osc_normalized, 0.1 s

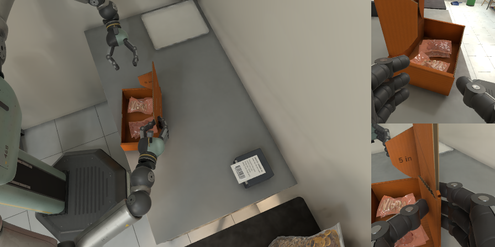R 533 79 952, 24 92 -32, 97 -24 5, 2, tips 0 -13 143, 23 6 144, 0 7 145, -23 7 146. L 418 376 916, 20 -90 -38, -98 -22 0, 56, tips 0 38 145, 23 -36 146, 0 -36 147, -23 -37 147. Base. Camera 593 -325 1929, 4 37 -93, 99 -11 0

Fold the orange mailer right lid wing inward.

[0.000, 0.000, 0.000, 0.000, 0.000, 0.000, 1.00, 0.000, 0.000, 0.000, 0.000, 0.000, 0.000, 0.000, 0.000, 0.000, 0.000, 0.000, 0.000, 0.067, 0.050, 0.059, -0.023, -0.005, 0.016, 0.44, 0.000, -0.012, 0.000, 0.000, 0.000, 0.000, 0.000, 0.000, 0.000, 0.000, 0.009, 0.000, 0.000, 0.000, 0.000]
